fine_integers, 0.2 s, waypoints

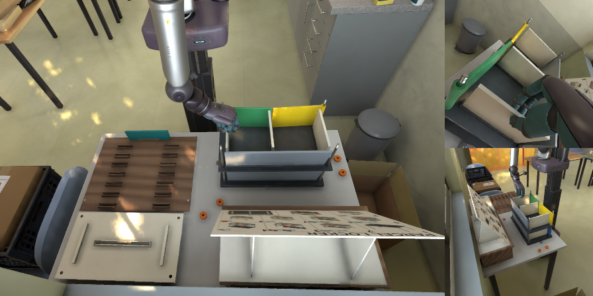R 360 172 228, 3 5 -100, -7 100 5, 3, tips 15 39 124, 23 57 125, 6 56 125, -10 43 56, -22 42 51. Base. Camera 921 216 917, -57 -7 -82, -3 100 -6
35974,17160,22819,-1088,31064,790,296,1513,3884,12445,2316,5723,12505,559,5636,12536,-1048,4268,5566,-2230,4219,5097,0,0,0

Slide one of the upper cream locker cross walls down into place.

35954,17153,22829,-1090,31064,786,363,1562,3764,12447,2320,5922,12505,565,5834,12534,-1019,4250,5569,-2169,4176,5110,-1,10,0
